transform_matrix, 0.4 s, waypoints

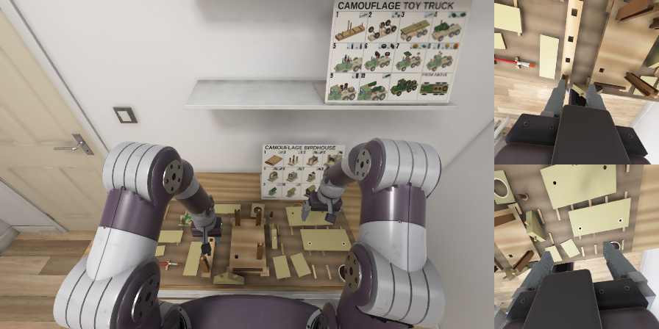R 421 -258 220, 0 0 -100, 0 -100 0, 94. L 344 138 179, 1 -1 -100, 1 -100 1, 40. Base. Camera 25 1 863, 73 1 -69, 2 -100 0
right matrix: 1.000 0.000 0.001 0.421 0.000 -1.000 0.001 -0.258 0.001 -0.001 -1.000 0.220; gripper: 0.094
left matrix: 1.000 0.010 0.011 0.344 0.010 -1.000 -0.007 0.138 0.011 0.007 -1.000 0.179; gripper: 0.040
base: 0.000 0.000 0.000

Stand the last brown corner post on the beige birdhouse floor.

right matrix: 1.000 0.000 0.003 0.421 0.000 -1.000 0.000 -0.258 0.003 0.000 -1.000 0.221
left matrix: 1.000 0.009 0.003 0.291 0.009 -1.000 -0.002 0.167 0.003 0.002 -1.000 0.164
